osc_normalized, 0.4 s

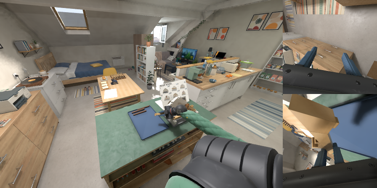R 549 -579 983, 74 24 -63, -67 39 -63, 18. L 597 391 1098, 57 -9 -82, -77 28 -57, 70. Base. Camera 128 -53 1611, 68 -50 -53, -59 -81 0

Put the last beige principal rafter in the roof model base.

[-0.174, -0.139, 0.057, -0.297, -0.203, 0.256, 1.00, 0.000, 0.000, 0.000, 0.000, 0.000, 0.000, -0.28, 0.000, 0.000, 0.000]
